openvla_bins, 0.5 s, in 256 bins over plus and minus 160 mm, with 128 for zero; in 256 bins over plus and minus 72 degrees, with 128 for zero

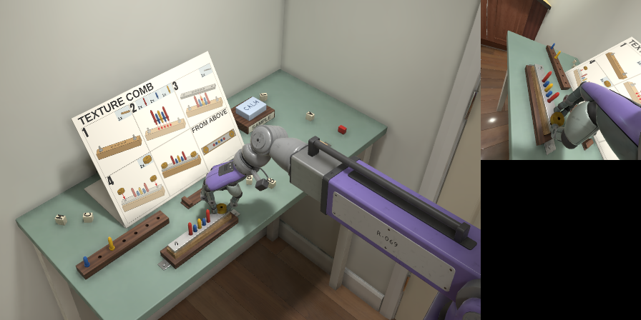R -47 114 1307, 1 74 67, -100 -1 2, 21, tips 14 28 121, 24 63 123, 7 65 123, -9 30 74, -16 31 64. Base. Camera 1030, 0 -74 -68

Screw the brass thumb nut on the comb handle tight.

128 128 128 128 202 196 15 129 129 128 128 128 128 128 128 128 128 127 124 127 127 124 128 128 128
